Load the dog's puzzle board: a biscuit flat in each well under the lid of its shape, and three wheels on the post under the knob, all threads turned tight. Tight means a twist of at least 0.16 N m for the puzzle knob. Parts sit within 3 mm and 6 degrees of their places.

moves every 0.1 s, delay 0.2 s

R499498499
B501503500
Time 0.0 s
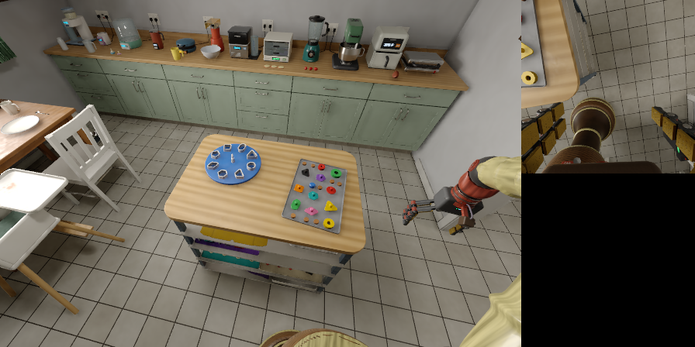C549 R642668334500600499594500466132e582544266

B504509500
B507518500
B511528500
B515538500
B519546500
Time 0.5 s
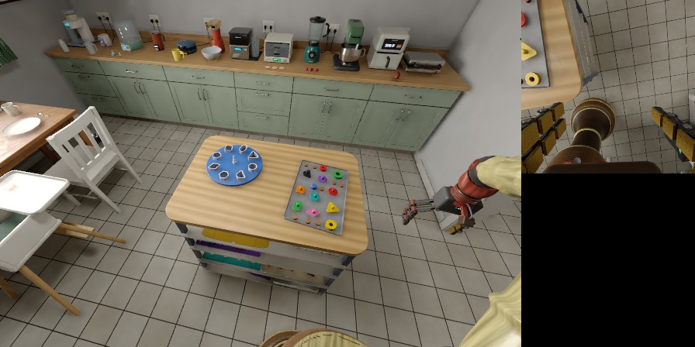C549 R641668335499600500594500466132e582544266

B521553500
B523559500
B525563500
B527566500
B528569500
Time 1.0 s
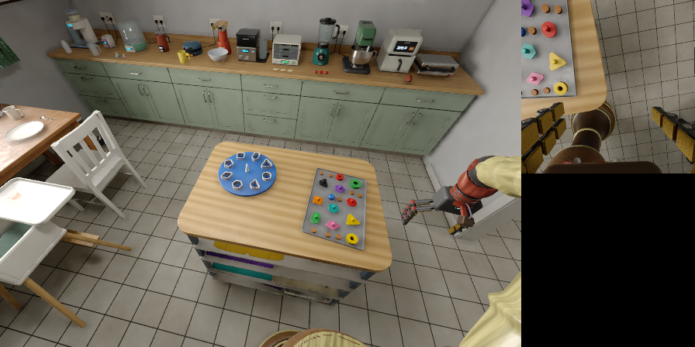C549 R641668335500600499594500466132e584544264

B528569500
B527568500
B526565500
B524561500
B522556500
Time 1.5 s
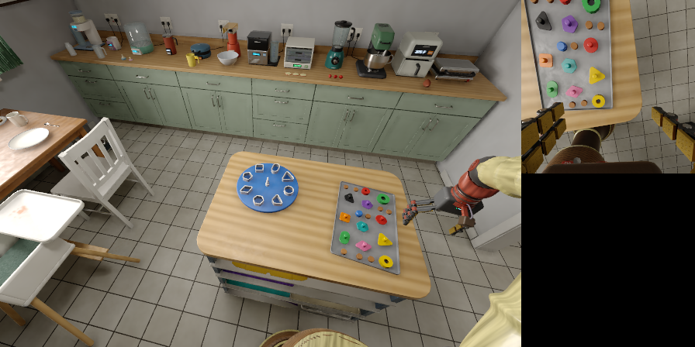C549 R642668334500600499594500466132e585544263

B520549500
B517541500
B513532500
B509523500
B505514500
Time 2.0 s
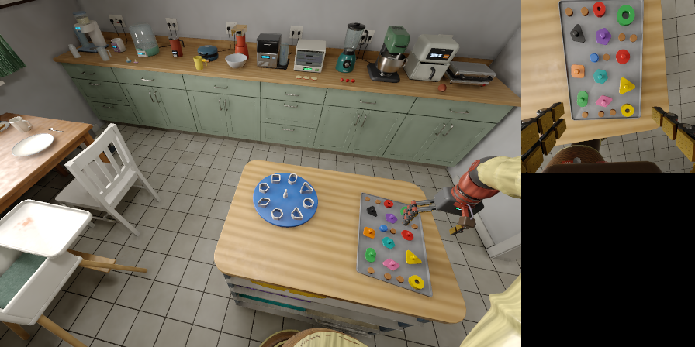C549 R642667334500600499594500466132e585544264

hold
hold
hold
hold
hold
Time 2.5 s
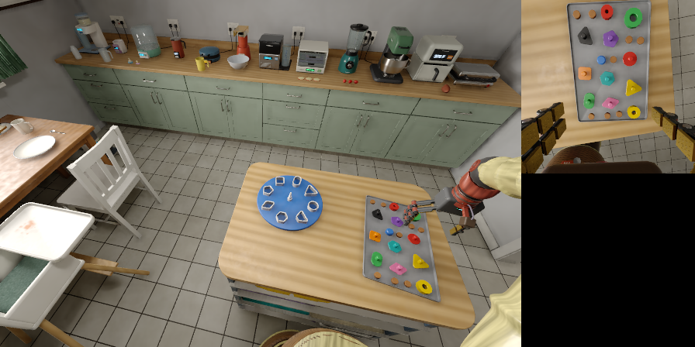C549 R642668334500600499594500466132e583544266

hold
hold
hold
R497504494501502500460
R494510487501504500460
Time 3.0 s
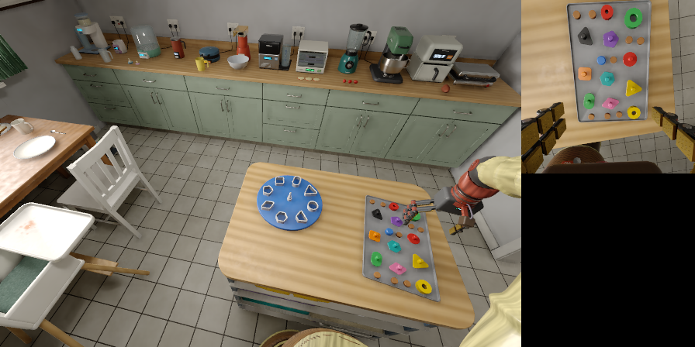C549 R642668334500600499594500466132e582544266

R489521476500507500460
R485529467500510500500
R482537461500512500460
R483539460500512499460
R484542462500511500460
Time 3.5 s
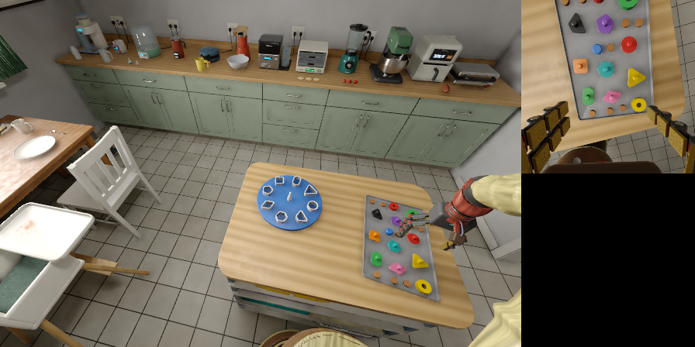C549 R637678324500600500589500455118e581544263

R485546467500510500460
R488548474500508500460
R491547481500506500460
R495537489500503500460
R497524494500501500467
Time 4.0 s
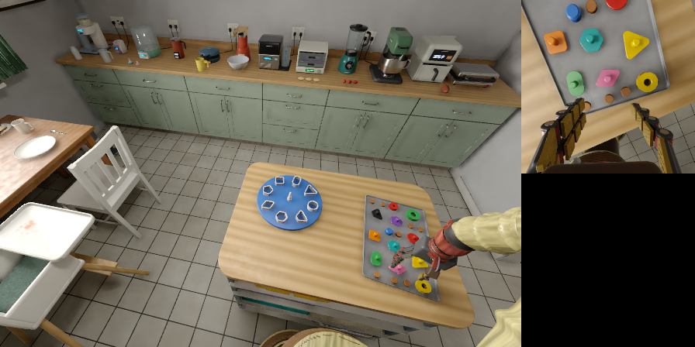C549 R630701309500600500580500440072e585547263

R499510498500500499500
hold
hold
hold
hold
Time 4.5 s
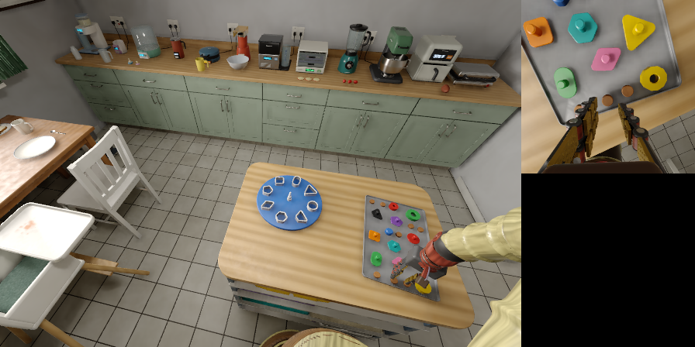C549 R629711306500600500579500439035e589552267

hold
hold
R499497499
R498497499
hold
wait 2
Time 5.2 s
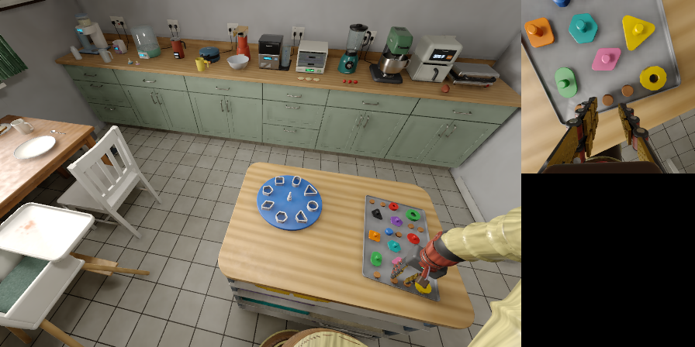C549 R629710306500600500579500439035e589552267

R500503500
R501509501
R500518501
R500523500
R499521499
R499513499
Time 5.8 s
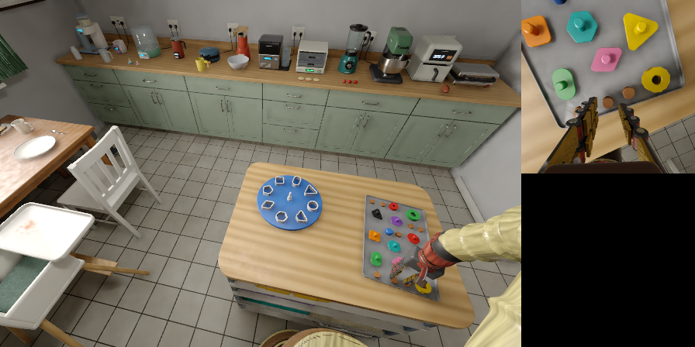C549 R629714307500600500579500439035e591555269

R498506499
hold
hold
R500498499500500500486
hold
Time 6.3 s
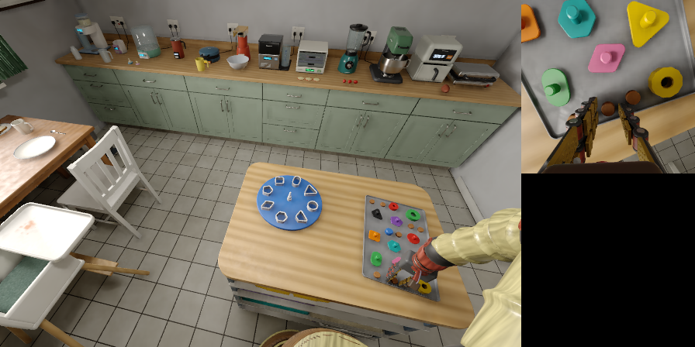C549 R629721307500600500579500439035e594559272

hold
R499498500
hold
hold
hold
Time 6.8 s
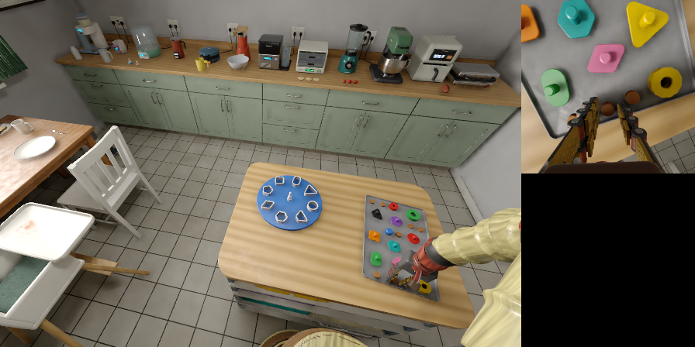C549 R629721307500600500579500439028e594559272

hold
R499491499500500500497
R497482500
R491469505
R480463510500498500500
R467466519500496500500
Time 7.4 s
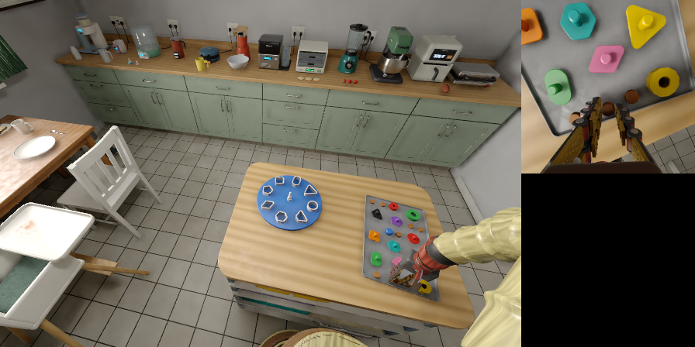C549 R629718307500600500579500439023e592557270

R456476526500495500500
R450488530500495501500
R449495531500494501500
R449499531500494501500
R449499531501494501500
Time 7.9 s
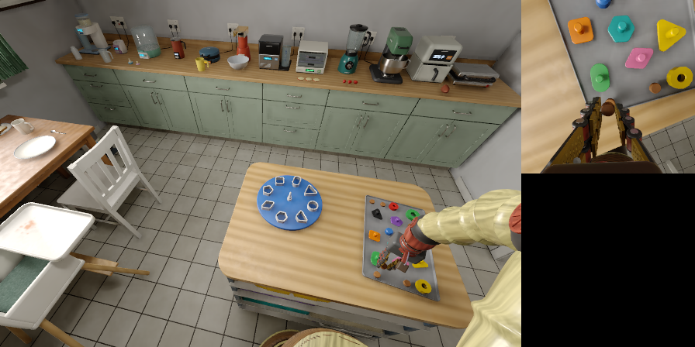C549 R613705318501600500582499443022e579549269

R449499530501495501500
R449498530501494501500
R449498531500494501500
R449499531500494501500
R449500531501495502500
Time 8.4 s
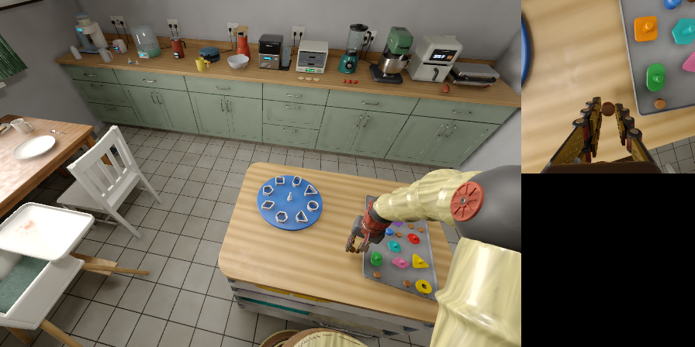C549 R588705333501600500588499452022e566549276

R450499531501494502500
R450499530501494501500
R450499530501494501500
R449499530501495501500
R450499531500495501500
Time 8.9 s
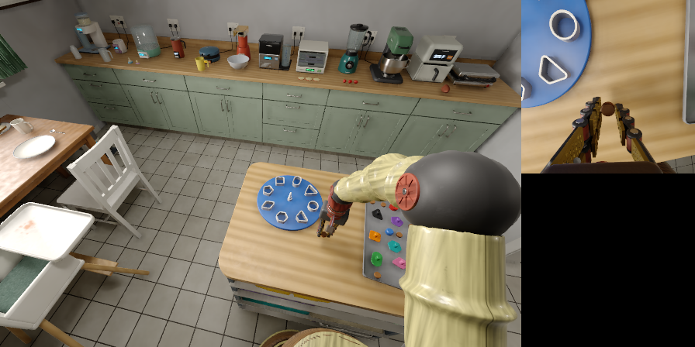C549 R563704349501600500592499461022e555552285

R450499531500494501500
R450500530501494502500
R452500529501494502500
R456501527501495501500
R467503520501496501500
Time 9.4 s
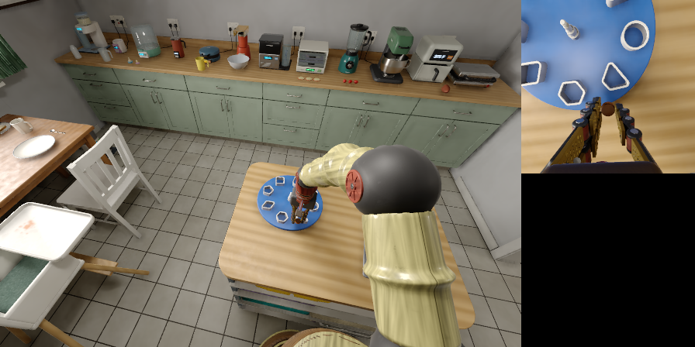C549 R538705365501600499595499470022e543558293

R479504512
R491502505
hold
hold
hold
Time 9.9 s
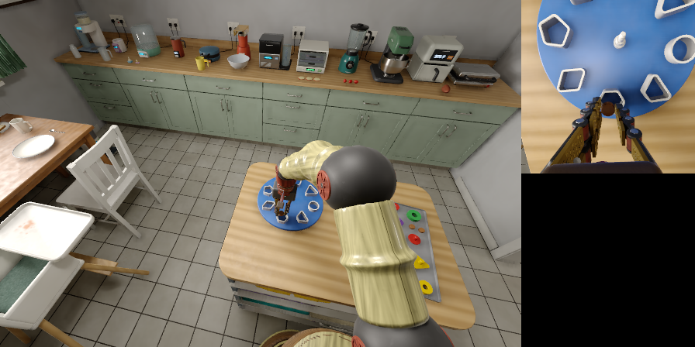C549 R524706374500600500597500475022e536563299

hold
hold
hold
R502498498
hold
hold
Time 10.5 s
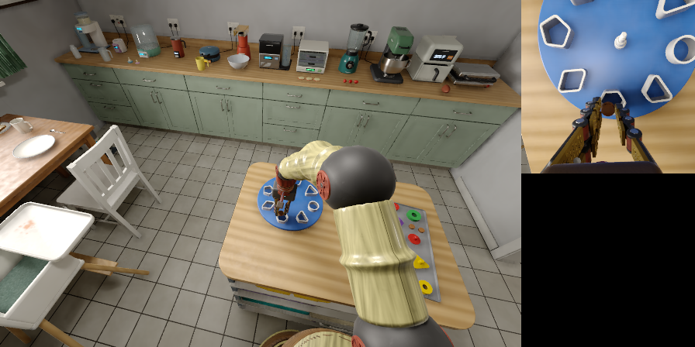C549 R523707374500600500597500475022e536563299

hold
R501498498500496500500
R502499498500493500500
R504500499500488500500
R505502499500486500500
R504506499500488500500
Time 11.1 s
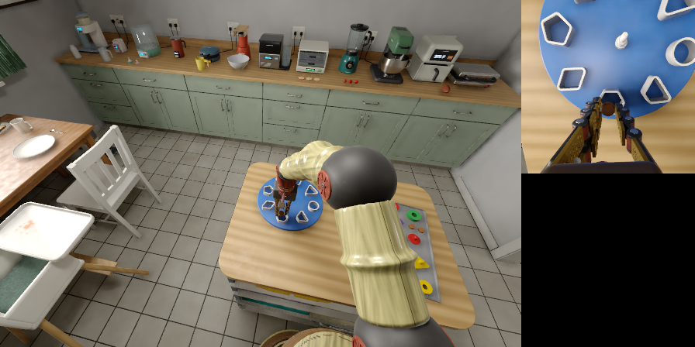C549 R524707374500600500598500480022e536563299

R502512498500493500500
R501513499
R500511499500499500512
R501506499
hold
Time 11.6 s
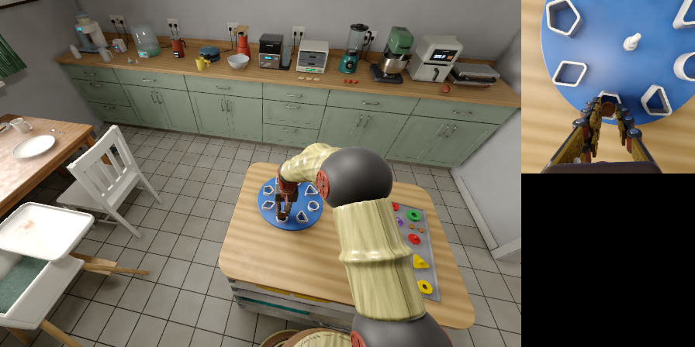C549 R525711374500600500600500496022e537566301

R501498498
hold
hold
hold
hold
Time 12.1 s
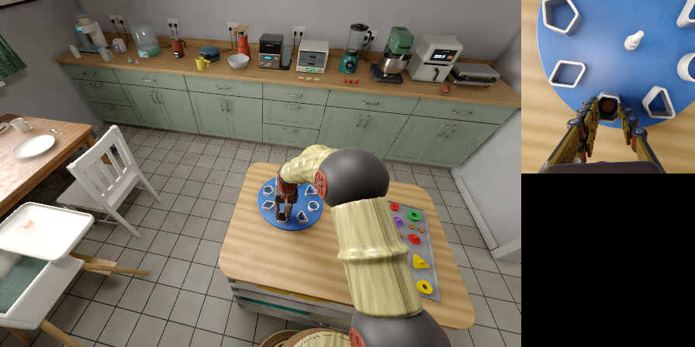C549 R525713374500600500600500496035e537567302

R503491499
R508485500500499500500
R523481503501497500500
R539484504500495500500
R552487507500494500500
R557492508500494500500
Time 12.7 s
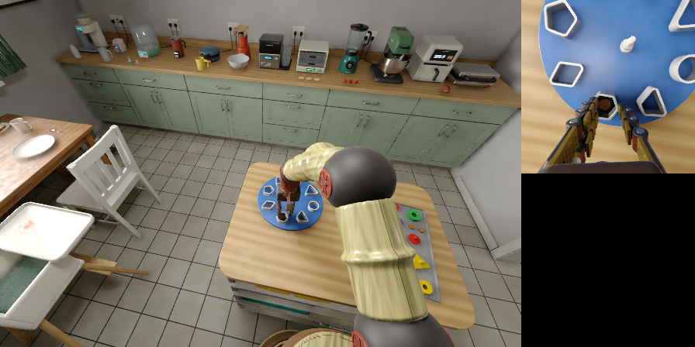C549 R527710374500600500600500497035e539565300

R558497508500494499500
R558498508500493499500
R557498508500493499500
R558498507500493499500
R558499507501493499500
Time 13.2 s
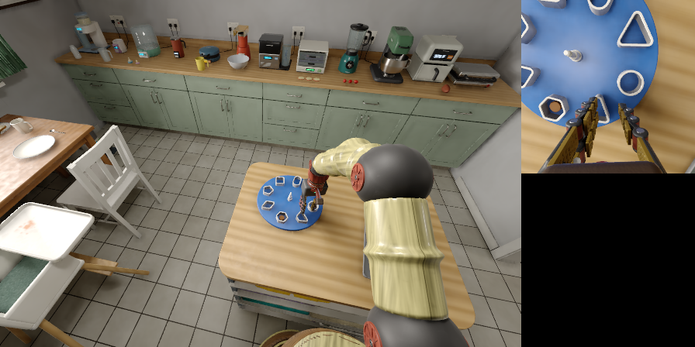C549 R556706379499600500600501509035e552565302

R558498508501494499500
R558498508500494499500
R558498508500493499500
R557498508501493499500
R557498507501493499500
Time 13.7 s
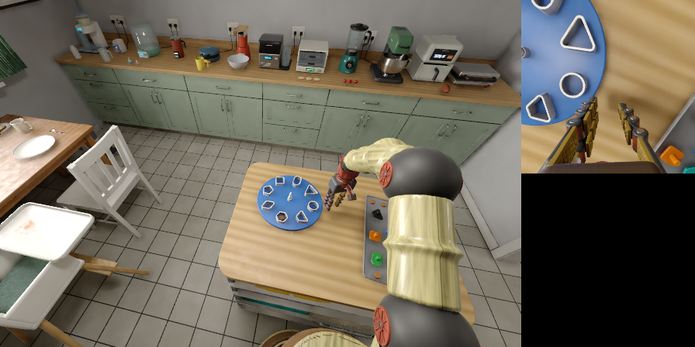C549 R585706383499600500598501520035e567569304

R557497508501494499500
R558499507500494499500
R558499508500493499500
R558499508500493499500
R557499507501493499500
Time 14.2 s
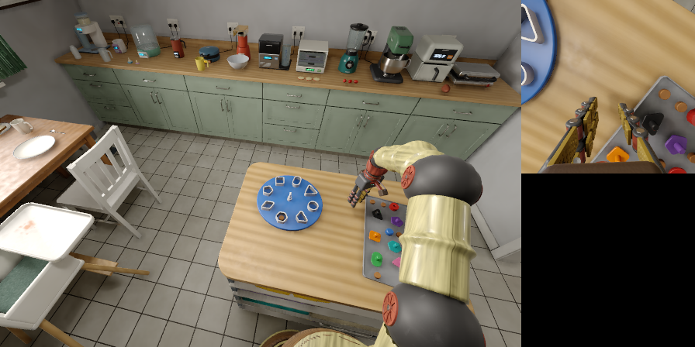C549 R611706387499600500595500531035e581576307

R557500507501494499500
R554503507501494499500
R548508506500494499500
R533511504
R518512502501498499500
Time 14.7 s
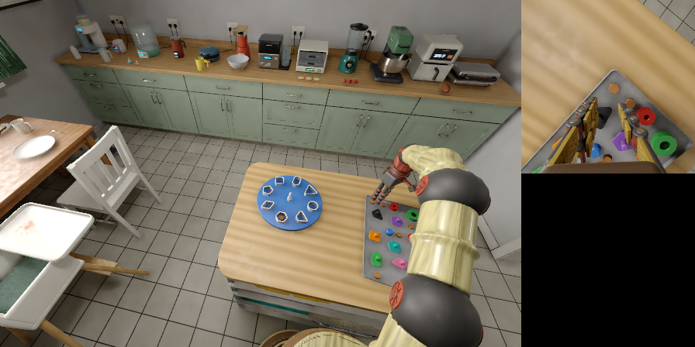C549 R642707391500600500590500543035e596589309

R505506501
R500501499
hold
R499498499500500500500
hold
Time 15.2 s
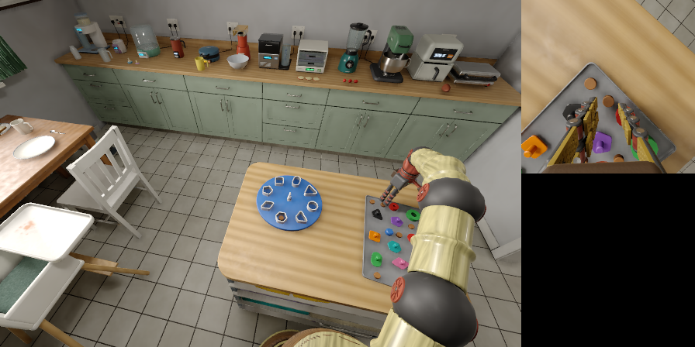C549 R652712393500600500588500547035e601597311

hold
hold
R498498498
R498499498
R499502498
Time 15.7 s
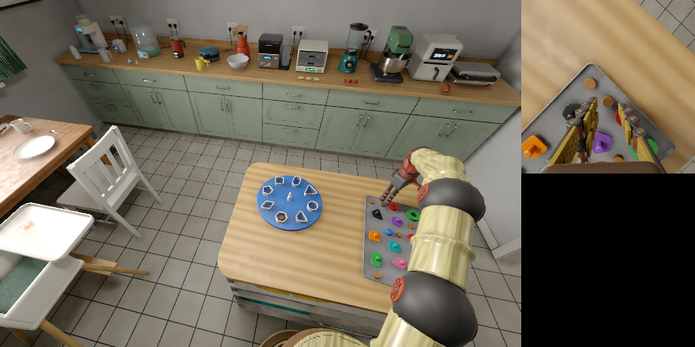C549 R652712393500600500588500547035e601597311

R500507499
R500514499
R500520499
R499518499
R499511499
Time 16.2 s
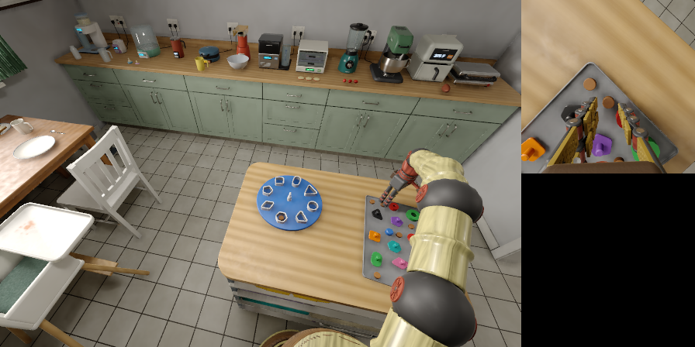C549 R652715393500600500588500547035e601599312

R499503499
hold
hold
R499498499500500500486
hold
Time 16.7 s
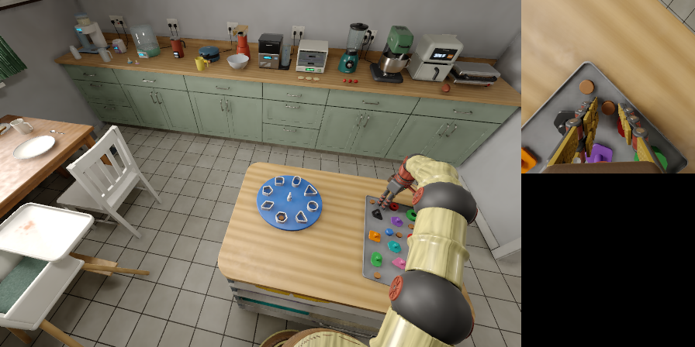C549 R652721393500600500588500547035e602603312

hold
hold
hold
hold
hold
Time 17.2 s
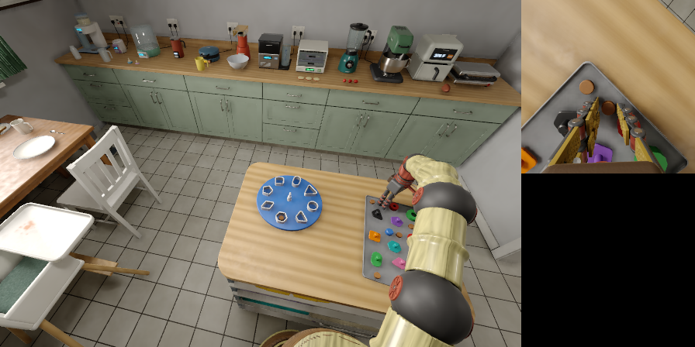C549 R652721393500600500588500547027e602603313

hold
hold
hold
R498498499
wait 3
R499490498
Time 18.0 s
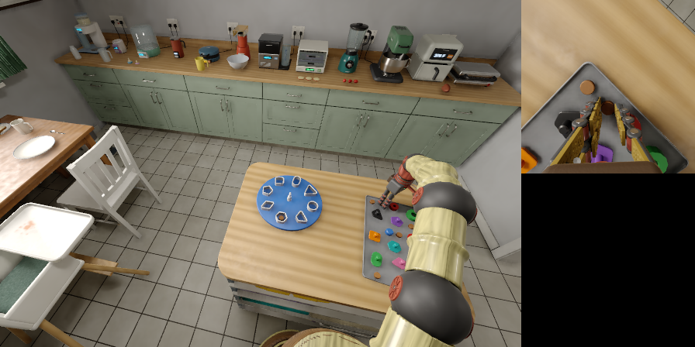C549 R652721393500600500588500547023e602603313

R497481499
R489468501500501500500
R477462502500502500500
R462465506500503500500
R449476508500504500500
R442488510500505500500
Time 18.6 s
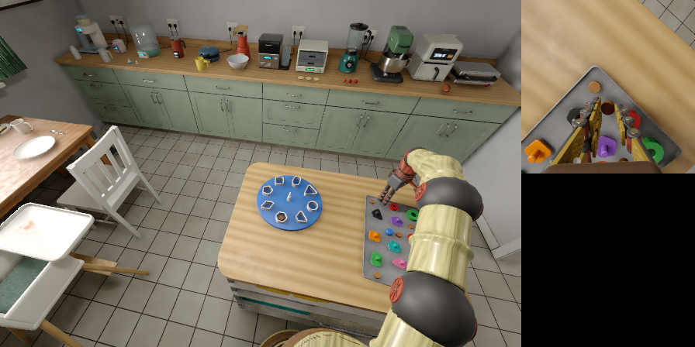C549 R647711393500600500589500545023e598595311

R441494511500506500500
R442498510499506501500
R442498510500505501500
R442498509500505501500
R442497510500505500500
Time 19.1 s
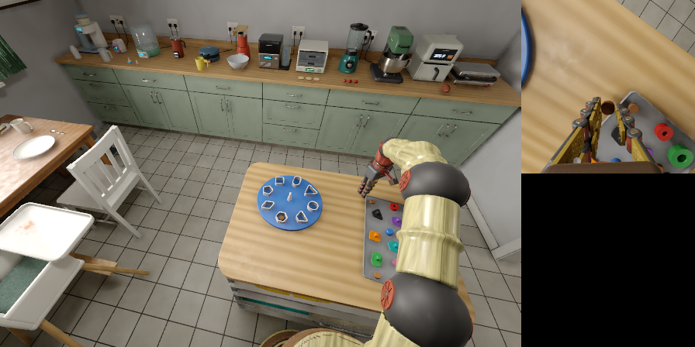C549 R621705399501600500593499537023e584585312

R442498509500505501500
R442499510500505501500
R443498510500505501500
R443499510500505501500
R445500509500505501500
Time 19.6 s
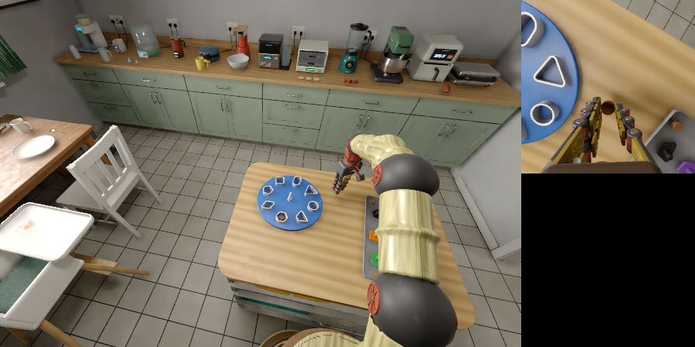C549 R592705405501600500596499529023e570582315

R450501508500505501500
R463502506501504500500
R477503503
R490502500500501501500
hold
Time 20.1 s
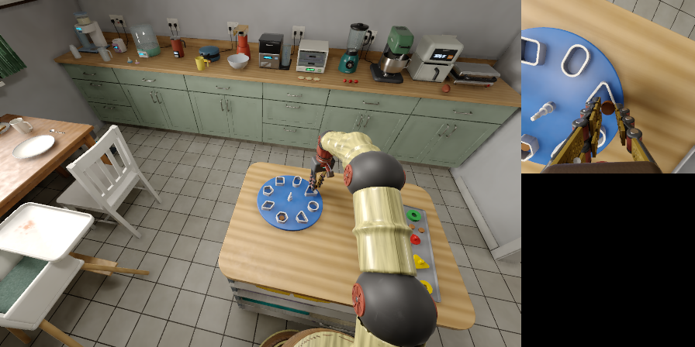C549 R568706410501600500598500521023e557584318

hold
hold
R500498498
hold
hold
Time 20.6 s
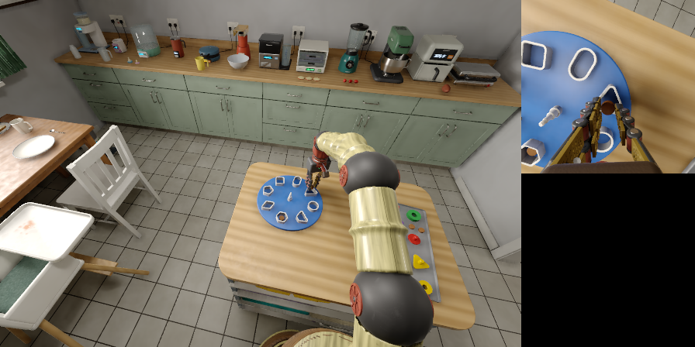C549 R563707411500600500598500520023e556585319

R502498498
hold
hold
hold
R501501498
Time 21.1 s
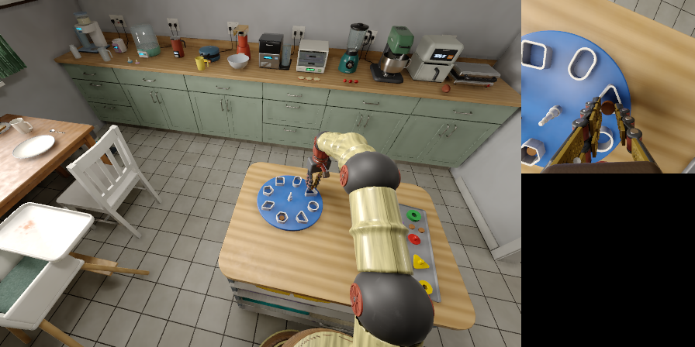C549 R564707410500600500598500520023e556585318

R502504499501500500500
R502510499
R502513499
R501513498
R501507499500500500512
R500502498
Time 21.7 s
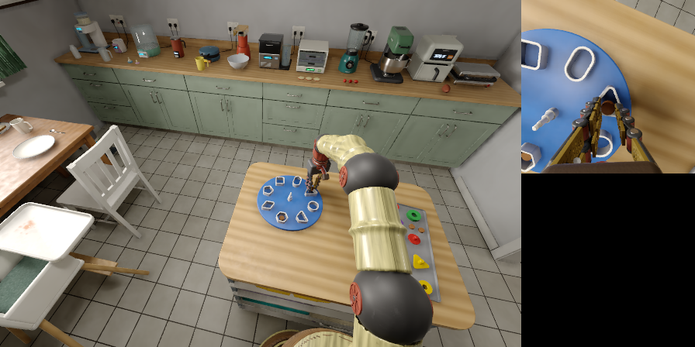C549 R564711411500600500598500520023e556587320

hold
hold
hold
hold
hold
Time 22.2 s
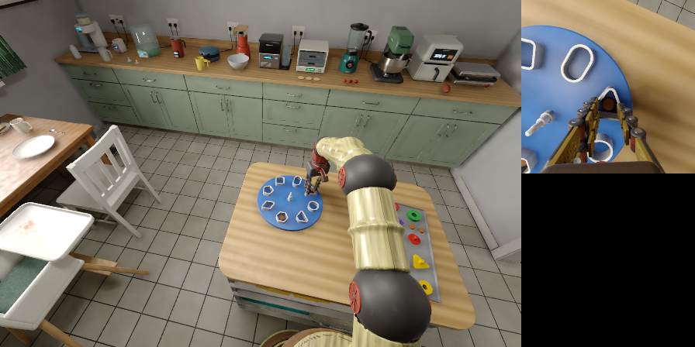C549 R564713410500600500598500520034e556588320

hold
R502492497
R504485493500501500500
R510481480501505500500
R517482466500508500500
R524487455500511500500
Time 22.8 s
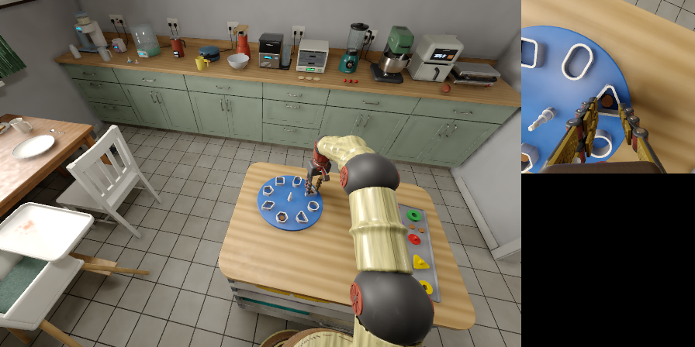C549 R565710409500600500598500519035e557586319

R526492451500512500500
R527497450500512500500
R526498450499512500500
R526498450499513500500
R526499450499513500500
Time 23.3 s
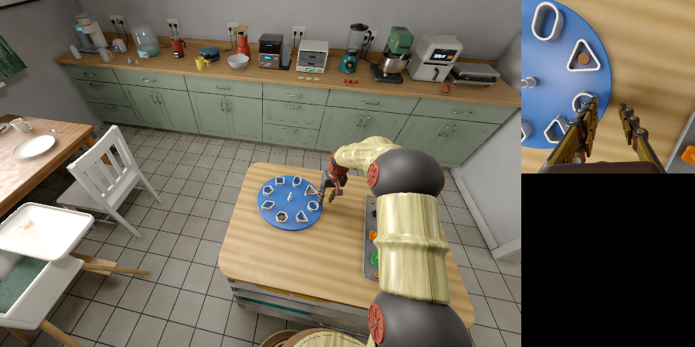C549 R576706387500600501600500500035e561571307

R527498450499512500500
R527499449499512500500
R527498449499513500500
R526499449499513500500
R527498450499512500500
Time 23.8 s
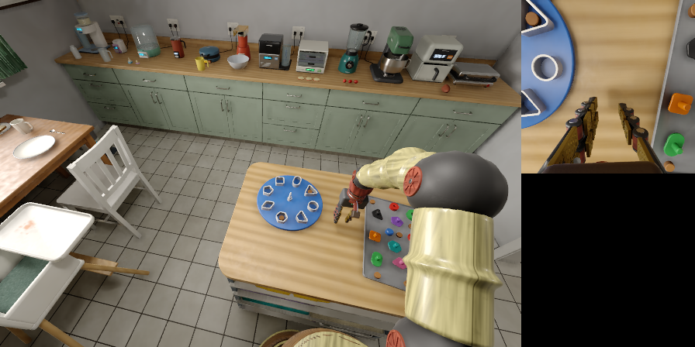C549 R589707362500600501597500477035e568561293

R527499450499512500500
R527499450499512500500
R526499449499513500500
R527499450500513499500
R526501451499512499500
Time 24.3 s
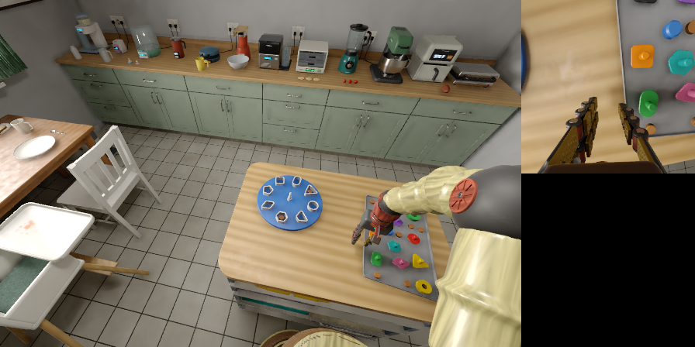C549 R602707337499600501590501457035e574554280

R525505453499511499500
R522509458499510500500
R516511471499507500500
R508511484499504499500
R503507494
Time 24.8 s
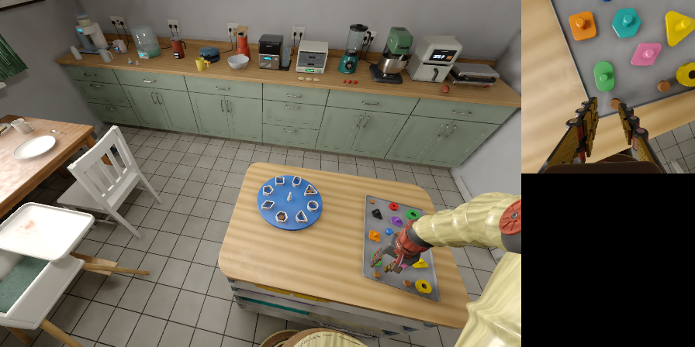C549 R614710315499600501580501440035e580551270

hold
R499499499500500500500
hold
hold
hold
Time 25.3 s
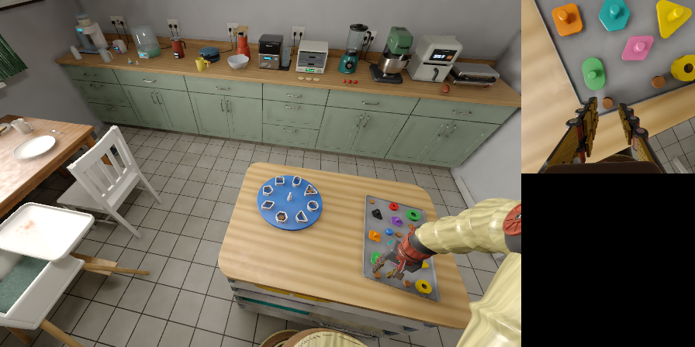C549 R615712312500600500578500438035e582553269

R500498500
R500499500
R499502500
R498507500
R499514500
R500519499
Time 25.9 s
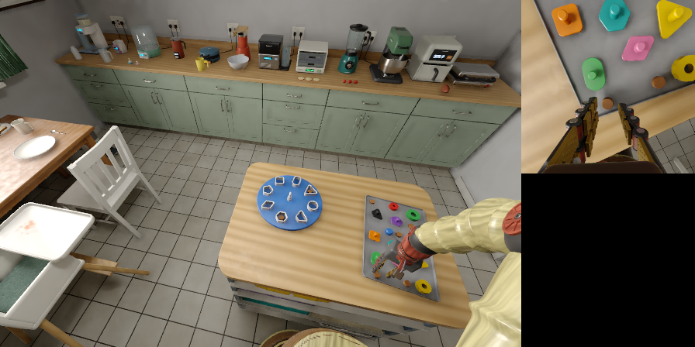C549 R615713313500600500578500438035e582553270

R500517499
R500511500
R499505499
hold
hold
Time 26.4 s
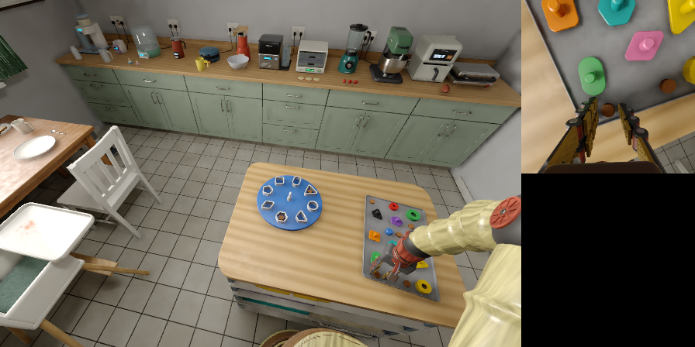C549 R615721313500600500578500438035e585558274

R500498499500500500486
hold
hold
hold
R499498499
